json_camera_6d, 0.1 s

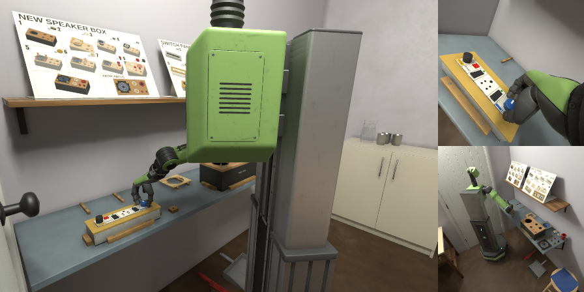R -294 220 876, -5 97 24, -90 -15 42, 31, tips 14 24 124, 23 69 125, 6 70 125, -10 42 58. Base. Camera 1271, 3 -97 -25
{"arm": {"position": [-0.294, 0.220, 0.876], "rotation": [-0.440, 0.193, -0.877, -0.897, -0.148, 0.417], "gripper": 0.031, "thumb": [0.014, 0.024, 0.124], "index": [0.023, 0.069, 0.125], "middle": [0.006, 0.070, 0.125], "ring": [-0.010, 0.042, 0.058]}, "base": [0.000, 0.000, 0.000]}

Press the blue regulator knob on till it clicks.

{"arm": {"position": [-0.294, 0.221, 0.876], "rotation": [-0.441, 0.194, -0.877, -0.896, -0.151, 0.417], "gripper": 0.033, "thumb": [0.015, 0.023, 0.124], "index": [0.023, 0.071, 0.125], "middle": [0.007, 0.071, 0.125], "ring": [-0.010, 0.040, 0.064]}, "base": [0.000, 0.000, 0.000]}
